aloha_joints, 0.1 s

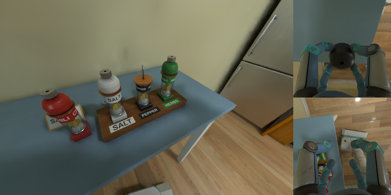R joints 77 110 -69 131 -71 85 76, 295 -413 1124, -1 0 -100, -80 59 1, 49, tips 0 -31 123, 32 0 123, 0 32 123, -32 0 123. L joints 58 103 -93 139 -110 55 -65, 239 418 928, 0 1 -100, -47 -88 -1, 47, tips 0 30 123, 30 0 123, 0 -31 123, -30 0 123. Torso joints 526. Base. Head -13 42. Camera 157 -18 1127, 73 -16 -67, -22 -98 0
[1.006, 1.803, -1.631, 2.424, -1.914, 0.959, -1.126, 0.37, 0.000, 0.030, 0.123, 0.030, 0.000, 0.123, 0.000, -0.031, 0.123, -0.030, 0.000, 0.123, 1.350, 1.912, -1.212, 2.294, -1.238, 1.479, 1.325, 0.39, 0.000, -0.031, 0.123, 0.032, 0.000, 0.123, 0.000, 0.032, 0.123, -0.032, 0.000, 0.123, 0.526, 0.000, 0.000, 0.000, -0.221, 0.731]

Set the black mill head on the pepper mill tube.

[1.104, 1.726, -1.545, 2.457, -1.809, 1.095, -1.041, 0.25, 0.000, 0.019, 0.119, 0.015, 0.000, 0.117, 0.000, -0.016, 0.118, -0.014, 0.000, 0.117, 1.349, 1.913, -1.212, 2.293, -1.238, 1.479, 1.324, 0.39, 0.000, -0.031, 0.123, 0.032, 0.000, 0.123, 0.000, 0.032, 0.123, -0.032, 0.000, 0.123, 0.526, 0.000, 0.000, 0.000, -0.222, 0.729]
